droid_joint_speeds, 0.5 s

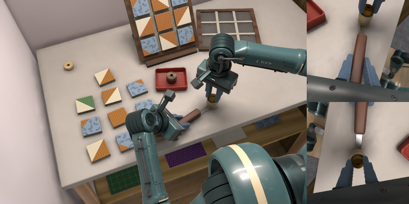R joints 69 -9 -75 65 -117 97 116, 459 110 54, 0 0 -100, 74 68 0, 22. L joints -1 21 11 115 62 -93 126, 405 221 19, 31 -63 -71, -90 -43 0, 23. Torso joints 385. Base. Camera -79 356 837, 58 -6 -81, -18 -98 -6

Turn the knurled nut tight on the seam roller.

[-0.06, -0.02, 0.09, 0.00, -0.11, 0.06, 1.03, 0.70, 0.00, 0.00, 0.00, 0.00, 0.00, 0.00, 0.00, 1.00, 0.000, 0.000, 0.000, 0.000]
